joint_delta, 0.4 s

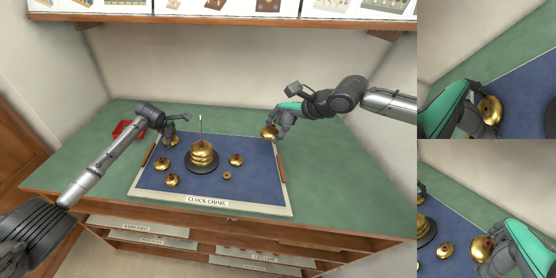R joints 97 72 -91 112 72 -51 53, 554 -230 145, 0 28 -96, 100 -1 -1, 38, tips 15 10 124, 15 82 125, 6 45 63, -10 43 56, -22 42 51. L joints 53 19 -40 78 21 -73 33, 665 123 26, 0 0 -100, -100 0 0, 72, tips 15 -4 126, 23 -90 126, 6 -92 125, -9 -40 61, -20 -39 55. Torso joints 244. Base. Camera 162 -5 483, 74 -4 -68, -5 -100 1

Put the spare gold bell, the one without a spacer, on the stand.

R501497500496502499498485t502529495i503471494m500500500r500500500l501500501 L497498498490500507498477t501473497i499515499m500517498r499499497l500499497 B500500500
